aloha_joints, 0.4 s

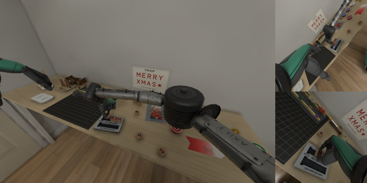R joints 94 -8 -96 60 60 -82 88, 554 136 60, -12 3 -99, 96 -27 -13, 11, tips 15 28 124, 15 64 125, 7 44 63, -10 43 56, -22 42 51. L joints 74 84 -36 108 110 -85 -16, 426 332 301, 0 0 -100, -71 70 0, 96, tips 15 12 123, 21 -106 124, 4 -106 125, -13 -107 122, -28 -104 102. Torso joints 251. Base. Head -5 26. Camera 144 -8 475, 84 -8 -54, -9 -100 1
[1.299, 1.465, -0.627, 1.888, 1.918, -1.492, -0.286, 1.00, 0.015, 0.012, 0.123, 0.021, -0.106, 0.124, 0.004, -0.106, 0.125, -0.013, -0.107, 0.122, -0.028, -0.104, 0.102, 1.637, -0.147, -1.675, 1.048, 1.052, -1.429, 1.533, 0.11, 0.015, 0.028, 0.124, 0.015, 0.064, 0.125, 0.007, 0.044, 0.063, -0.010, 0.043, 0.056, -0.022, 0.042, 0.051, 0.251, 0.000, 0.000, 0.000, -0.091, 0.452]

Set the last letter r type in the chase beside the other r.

[1.297, 1.467, -0.628, 1.889, 1.919, -1.490, -0.287, 1.00, 0.015, 0.012, 0.123, 0.021, -0.106, 0.124, 0.004, -0.106, 0.125, -0.013, -0.107, 0.122, -0.028, -0.104, 0.102, 1.587, -0.128, -1.650, 1.077, 0.969, -1.435, 1.549, 0.00, 0.016, 0.039, 0.122, 0.017, 0.054, 0.122, 0.007, 0.044, 0.063, -0.010, 0.043, 0.055, -0.021, 0.041, 0.052, 0.251, 0.000, 0.000, 0.000, -0.091, 0.452]
